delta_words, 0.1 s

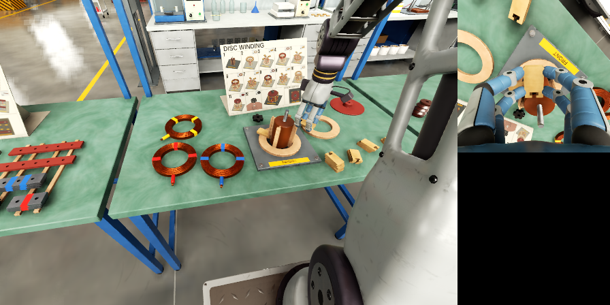R 262 383 509, 1 100 0, -65 0 -76, 26, tips 19 -21 146, 18 21 146, -18 21 146, -18 -21 145. Base. Camera 1374, 0 72 69, 100 0 0

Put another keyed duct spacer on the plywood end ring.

R left 8 down 6 ccw 5 close 15t500516493i500477490m500477490r500523490 B500500500
